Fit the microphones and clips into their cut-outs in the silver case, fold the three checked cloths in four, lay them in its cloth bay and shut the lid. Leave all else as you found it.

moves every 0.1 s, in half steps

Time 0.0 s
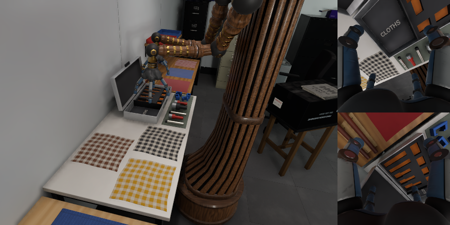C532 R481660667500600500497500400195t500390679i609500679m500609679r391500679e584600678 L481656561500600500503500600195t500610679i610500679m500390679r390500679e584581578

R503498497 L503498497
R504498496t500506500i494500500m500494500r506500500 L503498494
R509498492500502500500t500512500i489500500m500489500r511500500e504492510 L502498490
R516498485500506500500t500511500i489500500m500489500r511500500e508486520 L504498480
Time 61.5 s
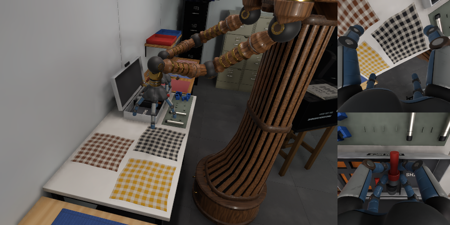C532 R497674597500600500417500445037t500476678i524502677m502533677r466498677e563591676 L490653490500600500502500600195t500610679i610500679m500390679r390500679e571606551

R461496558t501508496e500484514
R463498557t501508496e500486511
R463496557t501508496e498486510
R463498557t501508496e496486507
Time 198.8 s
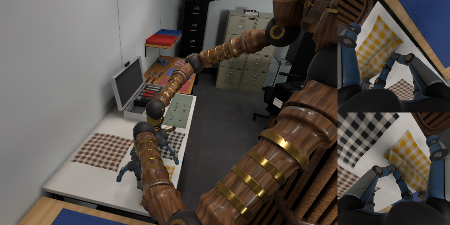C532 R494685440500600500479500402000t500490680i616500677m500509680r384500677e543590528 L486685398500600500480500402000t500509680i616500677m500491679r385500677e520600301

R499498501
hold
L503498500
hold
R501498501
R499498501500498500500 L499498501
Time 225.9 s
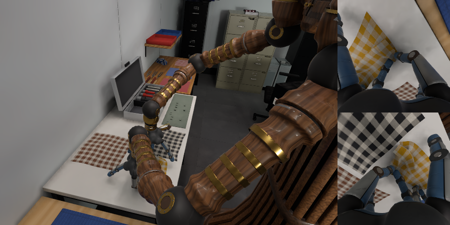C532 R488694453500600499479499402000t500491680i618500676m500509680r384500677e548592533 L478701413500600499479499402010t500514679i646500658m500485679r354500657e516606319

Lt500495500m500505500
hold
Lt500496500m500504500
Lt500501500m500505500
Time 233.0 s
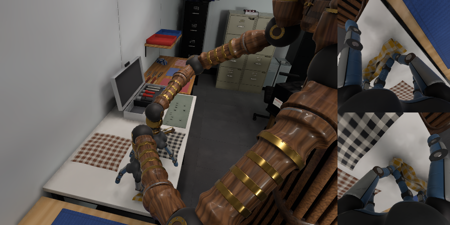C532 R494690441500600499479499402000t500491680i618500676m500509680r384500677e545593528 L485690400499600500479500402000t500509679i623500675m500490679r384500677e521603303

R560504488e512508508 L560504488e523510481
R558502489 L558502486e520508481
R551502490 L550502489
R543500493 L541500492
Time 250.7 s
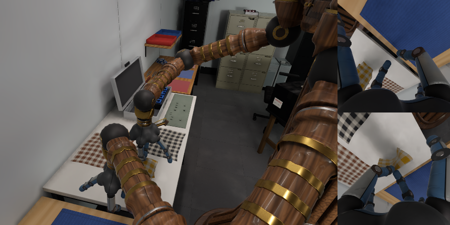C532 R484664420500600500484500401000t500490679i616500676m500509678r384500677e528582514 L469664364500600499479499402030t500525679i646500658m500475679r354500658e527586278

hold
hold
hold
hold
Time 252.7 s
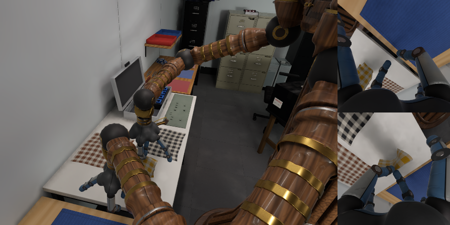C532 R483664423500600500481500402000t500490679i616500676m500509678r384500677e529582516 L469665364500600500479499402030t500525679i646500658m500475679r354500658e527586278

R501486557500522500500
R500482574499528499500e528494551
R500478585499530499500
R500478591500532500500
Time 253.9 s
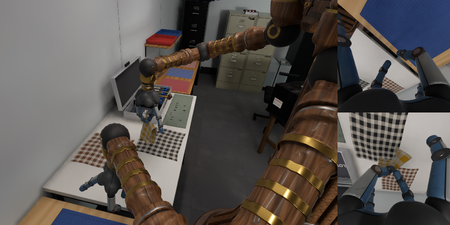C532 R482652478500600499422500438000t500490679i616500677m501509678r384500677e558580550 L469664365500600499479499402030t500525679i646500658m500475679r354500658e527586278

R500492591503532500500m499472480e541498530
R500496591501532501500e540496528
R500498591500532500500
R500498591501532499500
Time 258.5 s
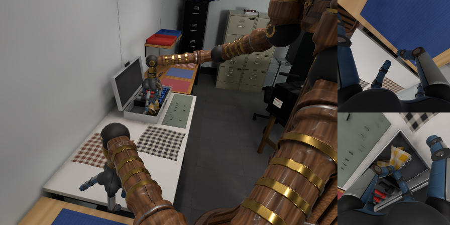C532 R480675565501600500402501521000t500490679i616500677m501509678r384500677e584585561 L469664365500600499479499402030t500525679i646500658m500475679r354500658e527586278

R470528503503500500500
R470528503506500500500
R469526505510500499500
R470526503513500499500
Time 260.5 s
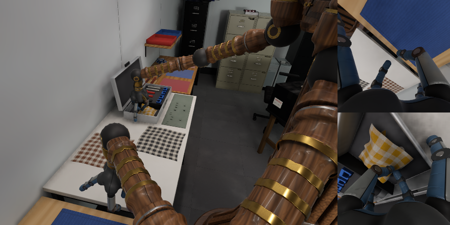C532 R461693569505598520402501520000t500490679i616500677m501509678r384500677e555587544 L469664365500600499479499402030t500525679i646500658m500475679r354500658e527586278

Rt500501497i516500491m499496495r483500491
Rt500492500i522500487m499508500r478500487
Rt500491501m499510501r480500487
Rt500490502i513500491m499511503r485500489
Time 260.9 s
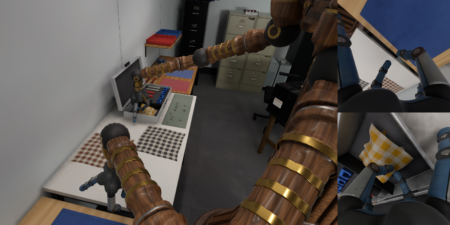C532 R461693569505598520402501520005t500487677i634500667m501512677r366500667e556587544 L469664365500600499479499402030t500525679i646500658m500475679r354500658e527586278

Rt500496501i510500492m499505502r491500492
Rt500499500r496500496
Rt500501500r497500497
Rr497500497
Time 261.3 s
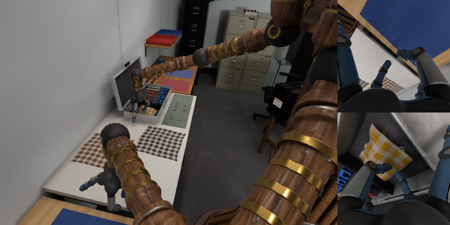C532 R461693569505598520402501520019t500481679i646500658m500519679r358500661e556587544 L469664365500600499479499402030t500525679i646500658m500475679r354500658e527586278

Rr497500497
R500498500r497500497
R494498500r497500497
R490496501r497500497
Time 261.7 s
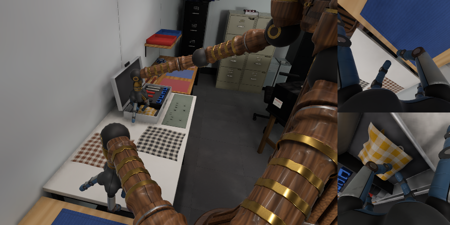C532 R460693569505598520402501520019t500481679i646500657m500519679r359500662e554586543 L469664365500600499479499402030t500525679i646500658m500475679r354500658e527586278

R489496502
R489496502r497500497
R487494501r497500497
Rr497500497
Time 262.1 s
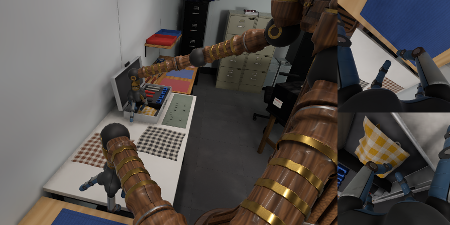C532 R457692570505598520402501520019t500481679i646500657m500519679r362500664e550585540 L469664365500600499479499402030t500525679i646500658m500475679r354500658e527586278

Rr497500497
hold
Rr495500496
Rr494500495
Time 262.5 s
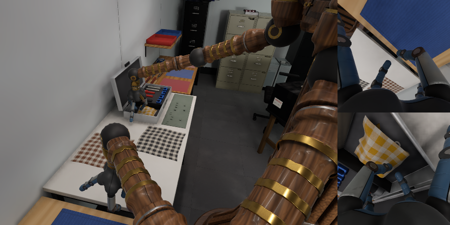C532 R457692570505598520402501520019t500481679i646500657m500519679r362500664e550585540 L469664365500600499479499402030t500525679i646500658m500475679r354500658e527586278

hold
R501494499t500495500m500505500r495500496
R501486499t500494500r495500496
R503476497r495500496e497486506
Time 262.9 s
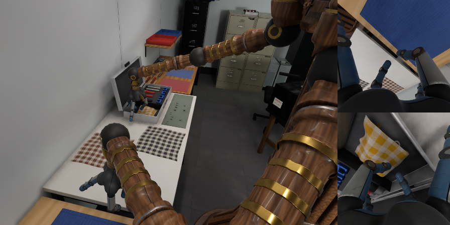C532 R457691570505598520402501520027t500476679i646500657m500523679r357500660e551585541 L469664365500600499479499402030t500525679i646500658m500475679r354500658e527586278

R504466496t500498500r497500497e501482513
R509456492499500501500e509484519
R515448486493500501500r498500498e520486525
R522446482490500501500e527488529
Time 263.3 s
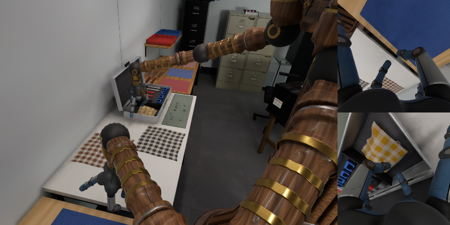C532 R458681568503598518402500520029t500475679i646500657m500524679r354500658e555581547 L469664365500600499479499402030t500525679i646500658m500475679r354500658e527586278

R526448478486500502500e533492529
R528450477484498504500e534494528
R528450477483498502500
R528456477484498501500
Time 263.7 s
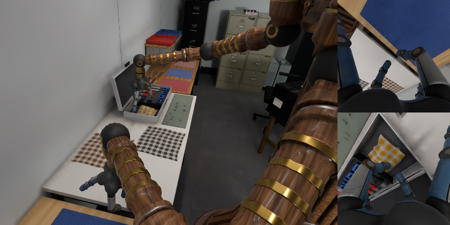C532 R463671563501600509402499519029t500475679i646500657m500524679r354500658e566580555 L469664365500600499479499402030t500525679i646500658m500475679r354500658e527586278

R522462480486498502500
R518470484489498502500
R513480488492498500500
R509488492
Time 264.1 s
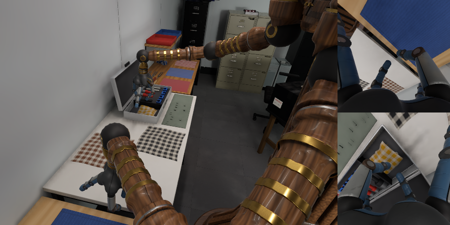C532 R467665559499600500401499517029t500475679i646500657m500524679r354500658e571580558 L469664365500600499479499402030t500525679i646500658m500475679r354500658e527586278

hold
hold
hold
R509498495 L504500504500496500500
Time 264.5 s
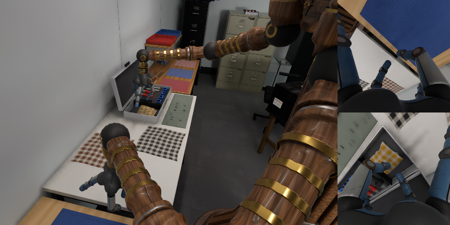C532 R467664559500600500402500517029t500475679i646500657m500524679r354500658e572580558 L469664365500600499480499402030t500525679i646500658m500475679r354500658e527586278

R515500489 L504500513500490500500
R522502482 L506500524500484500500
R529502476499498501500e520508506 L509502533500480500500
R538504467e527510508 L511502544500474500500
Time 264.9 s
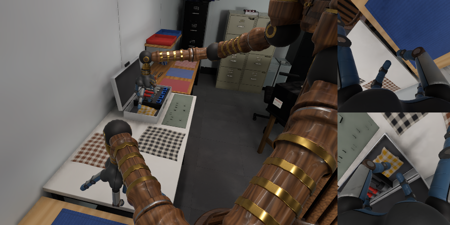C532 R473665555499600500401499517029t500475679i646500657m500524679r354500658e576582560 L470665371500600499493499400030t500525679i646500658m500475679r354500658e526589282

R542506463500498500500 L511502550501468501500
R547508462499496499500 L511504553501466501500
R548508461499496499500 L512504551500468500500
R545506461 L512502554500468500500
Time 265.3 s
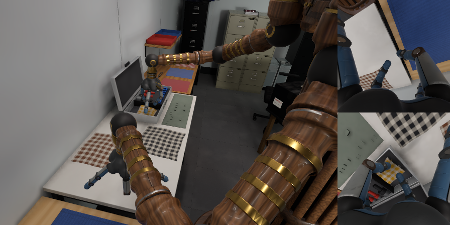C532 R482667546499600500401499514029t500475679i646500657m500524679r354500658e585586561 L472666383500600500519499402030t500525679i646500658m500475679r354500658e523596290

R544508462499498499500e525512501 L511504553500468500500
R545508461499496499500e524510502 L512504551501468501500
R545508461 L512504551501466501500
R542512460499496499500 L512502551501466501500
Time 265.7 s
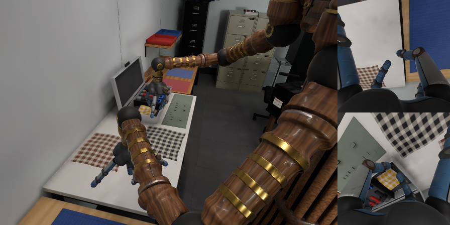C532 R492669538499600500401499512029t500475679i646500657m500524679r354500658e593589562 L475667395501600500544500410030t500525679i646500658m500475679r354500658e522603301

R542516460 L511502550500468500500e488518549
R540522460500498500500 L510504551500468500500e488516549
R535528462500498500500 L511504553501468501500
R531532463499496499500 L512504551501468501500
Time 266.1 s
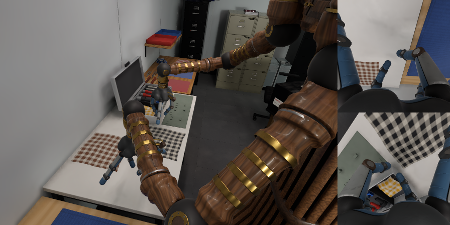C532 R500675530499600500401499510029t500475679i646500657m500524679r354500658e600594560 L477668407501600500565500424030t500525679i646500658m500475679r354500658e521608311

R528536466 L512502551501468501500
R525540466501496499500 L512502551501468501500
R522542468 L511504550500468500500
R519538471500498500500e502516490 L511506550500466500500e495514551
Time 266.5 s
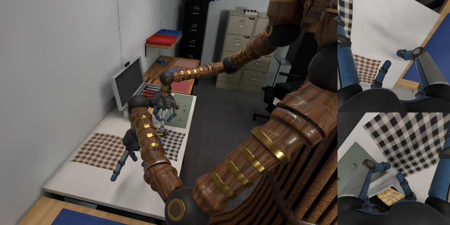C532 R505685523500600500400500508029t500475679i646500657m500524679r354500658e602599557 L479669419501600500582499443030t500525679i646500658m500475679r354500658e521612323

R516530477 L512508551501466501500e495512548
R512520483 L514510550501468501500
R508512488500498500500 L515510549501468501500
R504504493 L515512549501468501500
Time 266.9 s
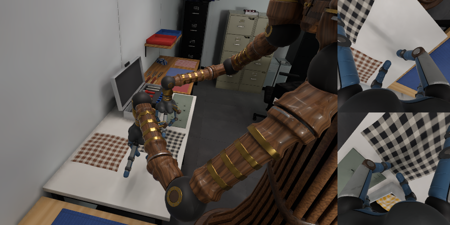C532 R507689520500600500400500507029t500475679i646500657m500524679r354500658e604601556 L482671430501600500594499467030t500525679i646500658m500475679r354500658e521616334

L515514549501468501500
L515514546501468501500
L515516546501470501500
L517518547501478501500e500502541
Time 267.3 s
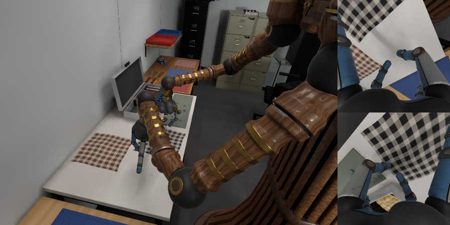C532 R507689520500600500400500507029t500475679i646500657m500524679r354500658e603601556 L485675441501600500599499490030t500525679i646500658m500475679r354500658e523619344

L517518547501486501500
L515516546
L515516546
L515516546
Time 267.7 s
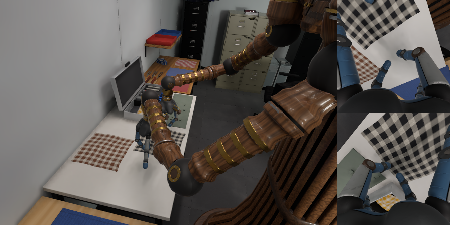C532 R507689520500600500400500507029t500475679i646500657m500524679r354500658e603601556 L488679452501600500600499494030t500525679i646500658m500475679r354500658e522618353

L517516547
L515518546e493490539
L515518546e493488539
L514518544e496490539
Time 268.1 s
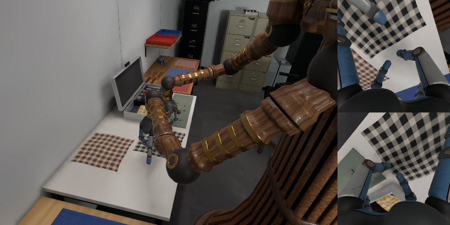C532 R507689520500600500400500507029t500475679i646500657m500524679r354500658e603601556 L491684463501600500600499494030t500525679i646500658m500475679r354500658e521616362

L515520543e499492540
L513520537
L510516531
L508510520
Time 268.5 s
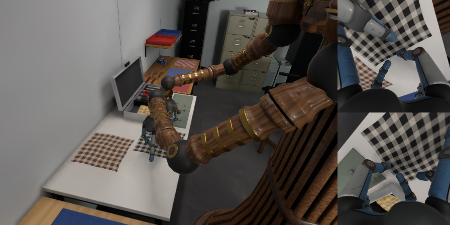C532 R507689520500600500400500507029t500475679i646500657m500524679r354500658e603601556 L493688471501600500600499494030t500525679i646500658m500475679r354500658e521615370

L505506512
R502498496 L501502504
L501500499501500501500
hold
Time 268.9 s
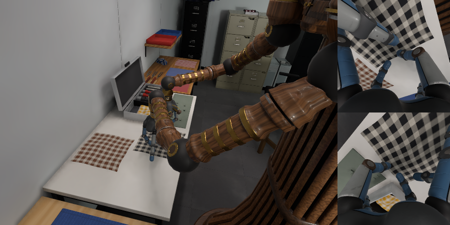C532 R507689520500600500400500507029t500475679i646500657m500524679r354500658e603601556 L493689473500600500600500494030t500525679i646500658m500475679r354500658e521615372

L503498497
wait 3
L502498496
hold
hold
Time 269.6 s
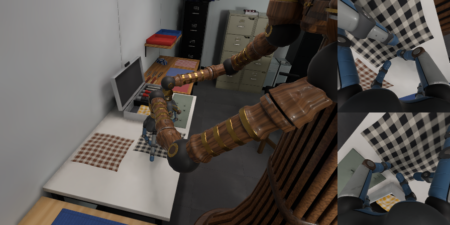C532 R507689520500600500400500507029t500475679i646500657m500524679r354500658e603601556 L494689473500600500600500494030t500525679i646500658m500475679r354500658e522615371

hold
R501504499 L503504497
R501512499 L503512497
R504522499 L503522497
R504530499 L503530497
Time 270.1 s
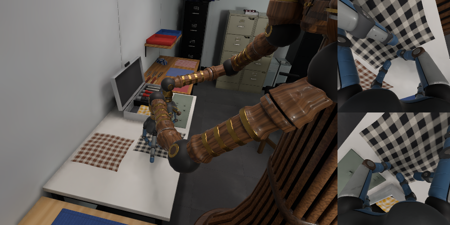C532 R507692520500600500400500506029t500475679i646500657m500524679r354500658e603602555 L494692472500600500600500494030t500525679i646500658m500475679r354500658e522616372

R503532497 L506534497
R503530497 L506534497
R503524497 L504524496
R503516497 L502514496
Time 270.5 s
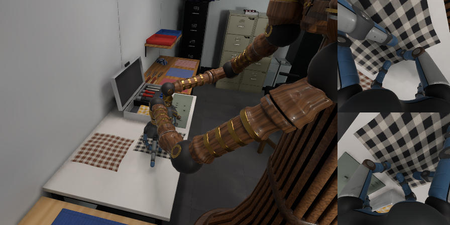C532 R507699520500600499400500507029t500475679i646500657m500524679r354500658e604605552 L495699472500600500600500494030t500525679i646500658m500475679r354500658e525617373

L501506499
Le491492505
hold
R501498499
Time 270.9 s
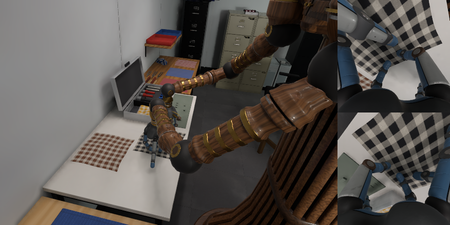C532 R508700520500600500400500507029t500475679i646500657m500524679r354500658e604605552 L494700473500600500600500494030t500525679i646500658m500475679r354500658e524617373

L502498496
R501500499 L502500496
R501504499 L503504497
R501506499 L501506499
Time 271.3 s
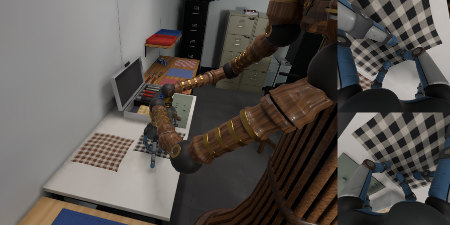C532 R507701520500600500400500507029t500476679i646500657m500524679r354500658e604605552 L495701472500600500600500494030t500525679i646500658m500475679r354500658e524617372

R503506497 L500506497
Rm500501500
Lm500499500
Rm501502500
Rt500498501
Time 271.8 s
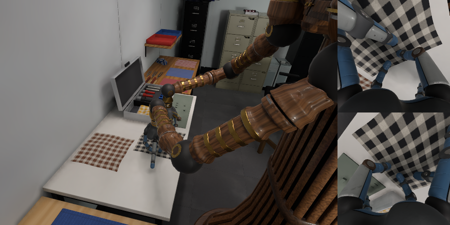C532 R508701520500600500400500506028t500477678i646500657m500524678r354500658e604605552 L495701472500600500600500494029t500524678i646500658m500476678r354500658e524617373

L501506499499500501500
Lt500502501
Rt500497502m500502501
L502504496
Lm501498501
R500504497 Lt500503501
Rt500500502m500499501 Lt500499501m500501501
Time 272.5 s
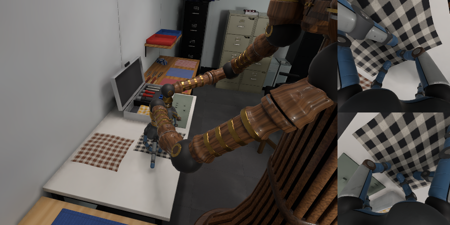C532 R508701520501600500400501506029t500476678i646500657m500525679r354500658e603605552 L495701472500600500600500494028t500524678i646500658m500476678r354500658e524617373

R501504499t500504501m500496501 Lt500496501m500504501
Rt500505500m500495500 L502506496m500504500
Rt500505500m500494500 Lt500495500m500505500
Rt500505500m500494500 Lt500496500m500505500
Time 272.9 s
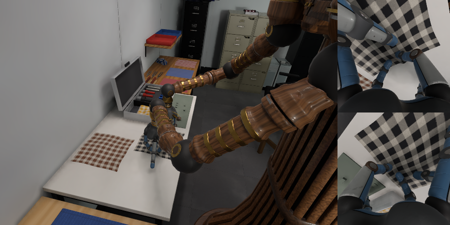C532 R507701520500600500400500506018t500482678i646500657m500520679r354500658e603605552 L494701472500600500600500494018t500518678i646500658m500480679r354500658e524617373

Rm500495500 Lt500496500
Rt500504501m500494500 L503504497t500496501m500504501
Rt500504501m500495500 L503504497t500497501m500504501
Rt500504501m500495500 Lt500496501m500504501
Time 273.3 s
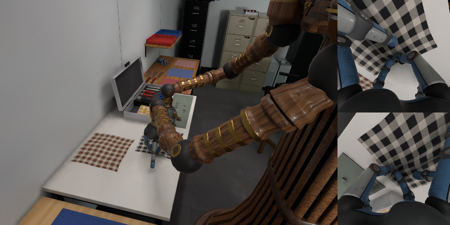C532 R507701520500600500400500506006t500488679i646500657m500514679r354500658e604605552 L495701472500600500600500494006t500512679i646500658m500486679r354500658e524617373

Rt500505500m500494499 L502506496t500496500m500505500
R501506499t500505500m500494499 Lt500495500m500505500
Rt500505500m500494499 Lt500495500m500505500
Rt500505501m499493501 Lt500497501m500506502
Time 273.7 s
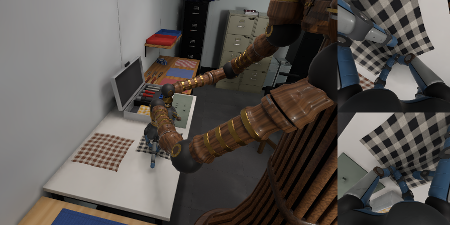C532 R507701520500600500400500506000t500494679i646500657m501510680r354500658e603605552 L495701472500600500600500494000t500507679i646500658m500491679r354500658e524617373

Rt500499500m499493501 Lt500502500m500507501
R504506499t500500499m499492499 L502508496t500494497m500509497
Rt500512494i497500503m499486491r503500502 L502508496t500484491i497500503m500518488r504500503
R504508499t500522490i493500506m499476482r507500506 Lt500476486i493500506m500528479r507500506
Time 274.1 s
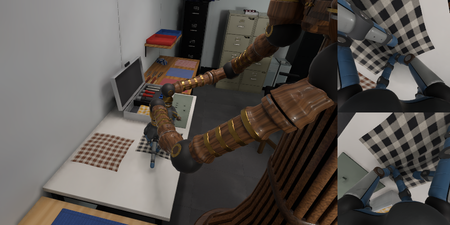C532 R507700520499600500400499506000t500492681i646500658m501506682r355500658e604605552 L494701472500600500600500494000t500509680i646500658m500495681r355500659e524617373

Rt500527485m499468475r508500506 L503506497t500475484i491500508m500532476r508500506
R504506499i492500506r508500506 Li492500506r508500506
Rt500524485i492500506r508500506 Li492500506r508500506
Ri492500506r508500505 Li493500505r508500505
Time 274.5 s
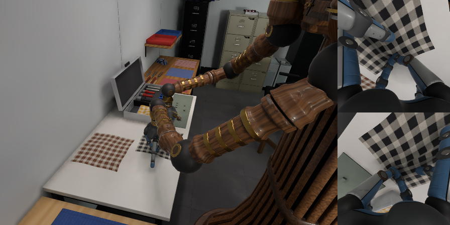C532 R507700520499600500400500506000t500496681i636500665m501509682r364500665e604605552 L494701472499600500600501494000t500507680i632500669m500494681r365500666e524617373

Ri492500505r508500505 Lr508500505
Ri492500505r508500505 Lr508500505
Ri492500505r508500505 Li501500499r508500505
Ri492500505r508500504 L503506497r509500505
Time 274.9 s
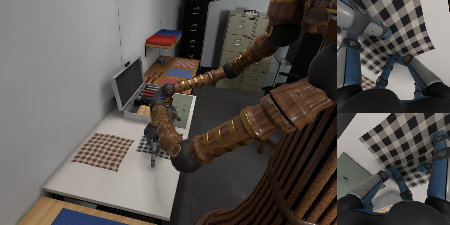C532 R507700520499600500400499506000t500496681i627500672m501509682r374500672e604605552 L494701472499600500600501494000t500507680i627500672m500494681r375500672e524617373

Ri493500504r509500504 Lr508500504
Rr508500504 Lm500532477r506500503
Lr505500502
Ri498500501 Lr503500501
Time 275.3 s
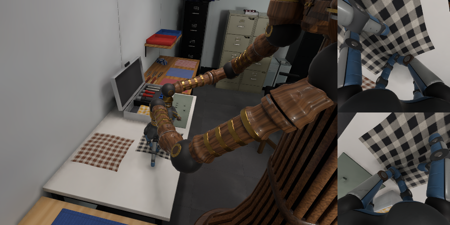C532 R507700520499600500400499506000t500496681i620500675m501509682r383500676e604605552 L494701472499600500600501494000t500507680i624500674m500494681r384500677e524617373

hold
hold
Ri499500500
Ri499500500
Ri498500500
Ri497500501
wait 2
R503498497 L503500497
R503488497 L503490497
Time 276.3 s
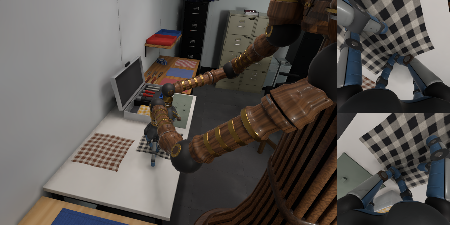C532 R508700520500600500400500506000t500496681i615500677m501509682r384500677e604605552 L494701472499600500600501494000t500507680i624500674m501494681r385500677e524617373

R501472499 L503472497
R501458499 L503456497
R503446497 L503444494
R502440496 L502438496
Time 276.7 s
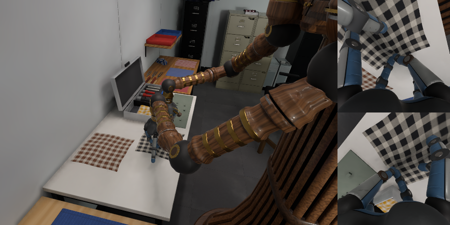C532 R508692520500600500400500506000t500496681i615500677m501509682r384500677e605603554 L495692472499600500600501494000t500507680i624500674m501494681r385500677e523616371

R500436497 L501436499e479480501
R501436499t500498498i511500495m499497497r489500495 L503436497t500495497i508500495m499506495r495500498
R503438494i519500489r481500490e491476517 L504436493i512500491r486500493
R505440487500498500500i522500487r478500487e490476515 L508438488t500494497i514500490m499507494r483500490
